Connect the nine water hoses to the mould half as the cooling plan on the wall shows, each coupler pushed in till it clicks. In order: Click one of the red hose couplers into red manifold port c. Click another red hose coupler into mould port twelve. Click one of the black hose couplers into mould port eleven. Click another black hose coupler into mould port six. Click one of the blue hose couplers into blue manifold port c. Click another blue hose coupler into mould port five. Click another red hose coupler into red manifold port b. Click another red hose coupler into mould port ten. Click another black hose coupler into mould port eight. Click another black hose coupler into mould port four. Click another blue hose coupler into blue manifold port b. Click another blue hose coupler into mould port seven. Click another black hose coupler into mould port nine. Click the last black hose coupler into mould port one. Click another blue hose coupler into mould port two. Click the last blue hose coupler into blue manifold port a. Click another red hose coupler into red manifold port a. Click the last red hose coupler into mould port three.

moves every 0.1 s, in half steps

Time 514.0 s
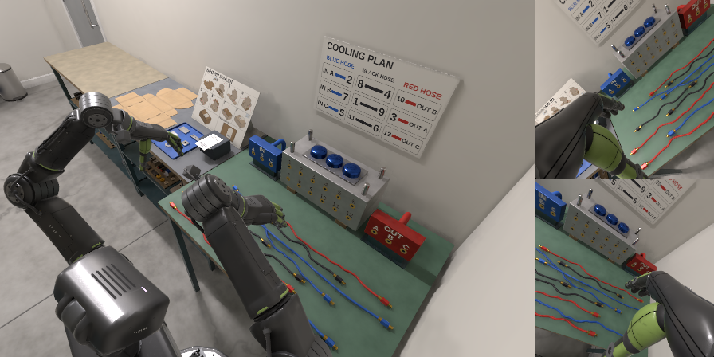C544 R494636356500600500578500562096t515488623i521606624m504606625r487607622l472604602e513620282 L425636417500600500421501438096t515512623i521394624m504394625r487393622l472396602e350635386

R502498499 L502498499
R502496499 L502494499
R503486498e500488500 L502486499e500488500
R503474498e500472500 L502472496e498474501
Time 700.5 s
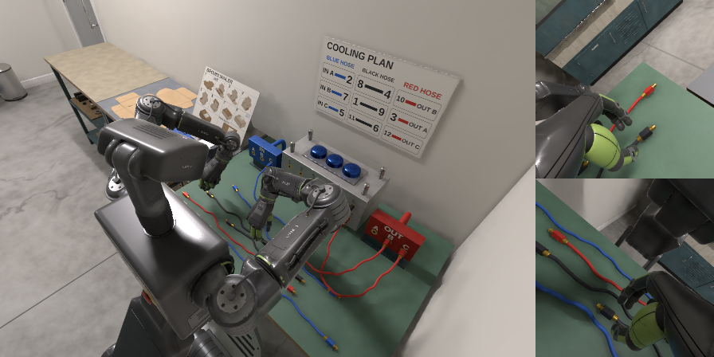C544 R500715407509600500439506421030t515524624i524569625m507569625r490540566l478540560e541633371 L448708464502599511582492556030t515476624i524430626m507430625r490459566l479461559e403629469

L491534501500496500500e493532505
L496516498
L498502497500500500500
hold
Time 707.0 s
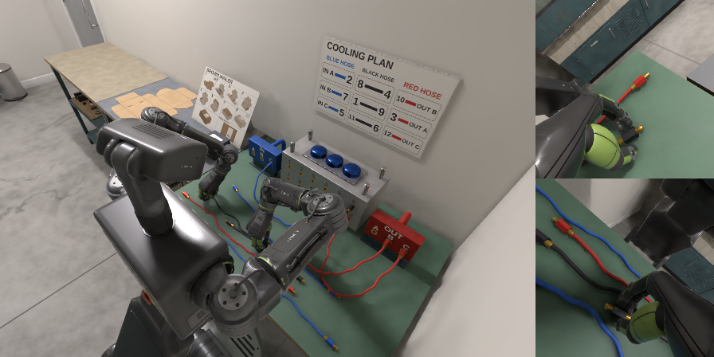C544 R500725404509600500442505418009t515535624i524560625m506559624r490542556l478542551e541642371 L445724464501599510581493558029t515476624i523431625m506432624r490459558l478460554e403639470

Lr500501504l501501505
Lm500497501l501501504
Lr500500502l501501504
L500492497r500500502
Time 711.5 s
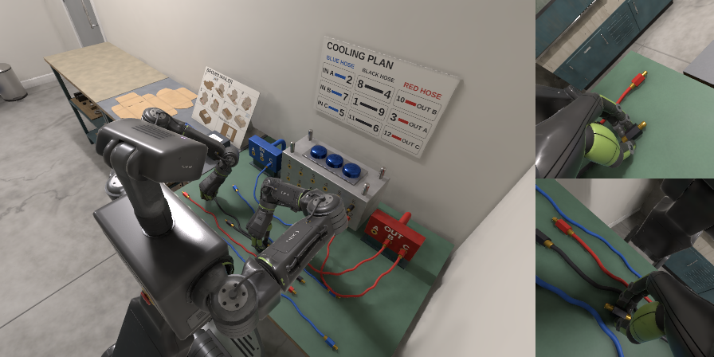C544 R500725404509600500442505418009t515535624i524560625m506559624r490542556l478542551e541642371 L445725463502599510586493550010t515467624i524440625m507445624r490460562l479460556e404640470

Lt503472489m499514494r500500497l500500498
hold
Lt504471488i498516494m498514493r500499497l500500498
hold
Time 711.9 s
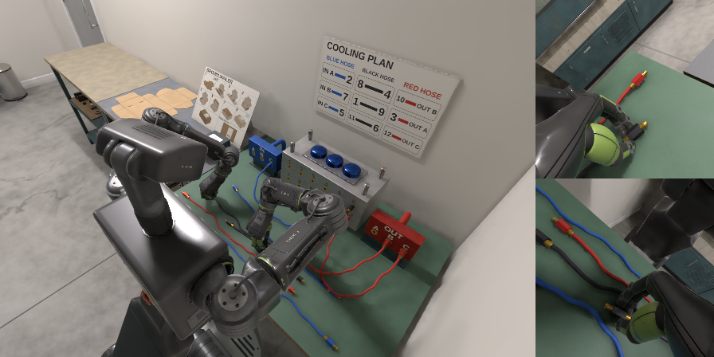C544 R500725404509600500442505418009t515535624i524560625m506559624r490542556l478542551e541642371 L445725463503599510586493550008t514467624i524442625m509447624r490460559l479460553e404640470

Lt504470488r500499498l500499498
hold
hold
L500498497m499514493r500499499l500499499
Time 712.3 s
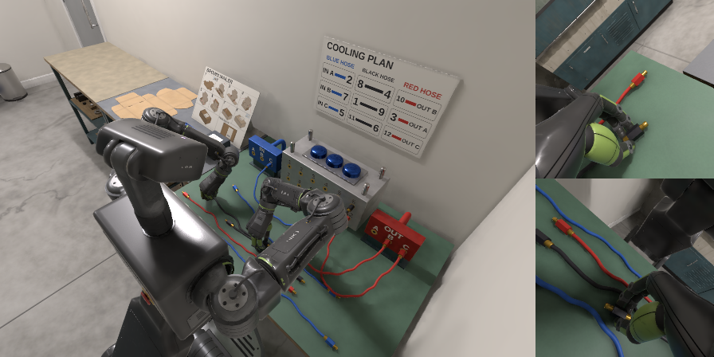C544 R500725404509600500442505418009t515535624i524560625m506559624r490542556l478542551e541642371 L446725463503599510586493550007t514467624i524442625m506447624r490459557l478459551e404640470

hold
hold
hold
hold
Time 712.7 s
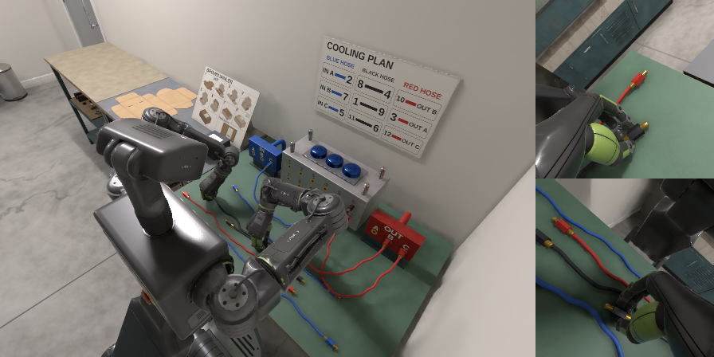C544 R500725404509600499442505418009t515535624i524560625m506559624r490542556l478542551e541642371 L446725463503599510586493550006t514466624i525442625m504448625r490458556l478458551e404640470

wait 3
Lt504471488i496515495r499499500
Lt503481493i497508497m502506496r500500502l500501501
Lt502498498i500497499m502493499r500501503l501501503
Lt501509500i500490500m502485501r500501506l501502508
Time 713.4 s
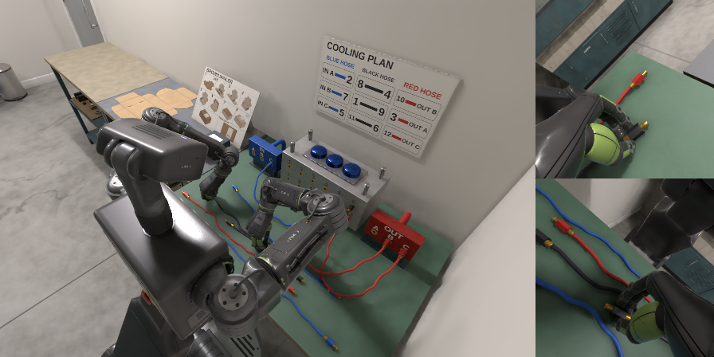C544 R500725404509600500442505418009t515535624i524560625m506559624r490542556l478542551e541642371 L446724463503599510586493550007t515466624i523441625m505447625r490458557l478459551e404640470

Lt500511500i500489500m501484500r500501505l501501505
Lt500511501i500490500m501487501l500501503
Lt500505500i500493500m501491501r500500502l500500502
Lt500500501m500494501r500500502
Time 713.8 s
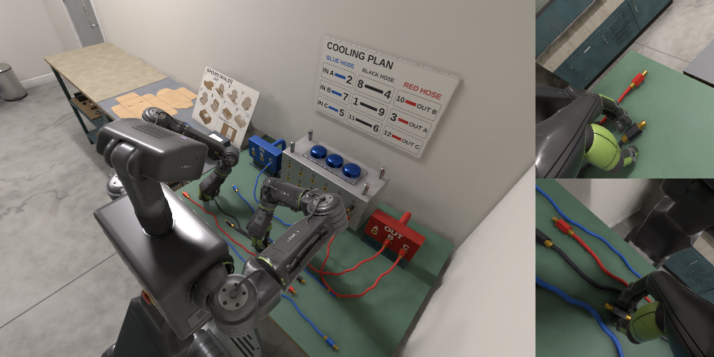C544 R500725404509600500442505418009t515535624i524560625m506559624r490542556l478542551e541642371 L446724463503599510586493550032t515477624i524429625m506432624r490459563l478461557e404640470

Li500499501m500495502
Lt500499500i500501501m500495502r500500502l500500501
L500496497i500502501
L499488498i500502500
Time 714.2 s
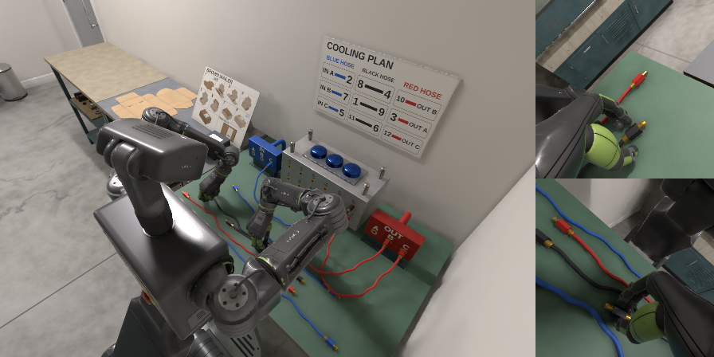C544 R500725404509600500442505418009t515535624i524560625m506559624r490542556l478542551e541642371 L446724463503599510586493550032t515476625i524428626m506430625r490459565l478460559e404639470

L500476500i500502500m500498501r500501501
L503464500m500502500
L507458500m500504499
L507464500
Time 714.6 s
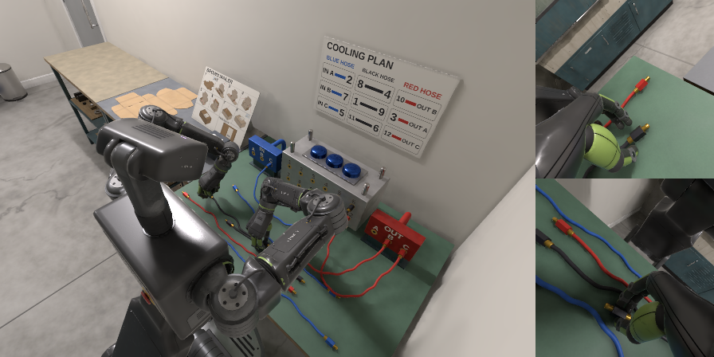C544 R500725404509600500442505418009t515535624i524560625m506559624r490542556l478542551e541642371 L446719463503599510586493550032t515476624i524431626m506428626r490460566l478460559e402637470

L507476500
L503488498m500501500
hold
hold
L499498498
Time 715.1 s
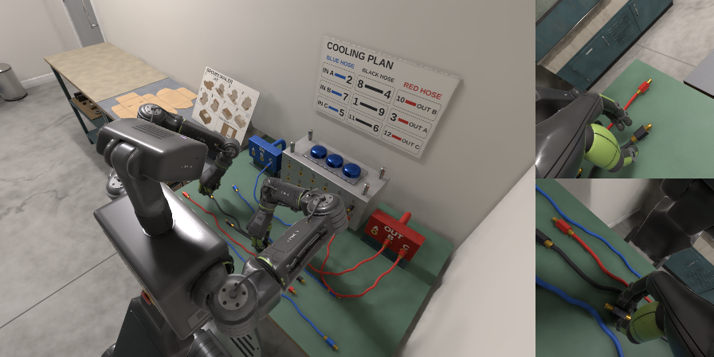C544 R500725404509600500442505418009t515535624i524560625m506559624r490542556l478542551e541642371 L447715463503599510586493550030t515476624i524431626m506430625r490460566l478460559e402636470

L493504497
L487514499
L489524498
L493530497
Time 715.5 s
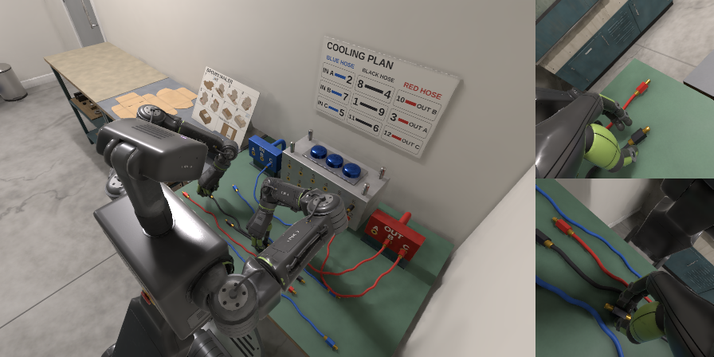C544 R500725404509600500442505418009t515535624i524560625m506559624r490542556l478542551e541642371 L445718463503599510586493550030t515476624i524431626m506431625r490460566l478460559e401637470

L499530498
L500528497
L502520499
L502514499
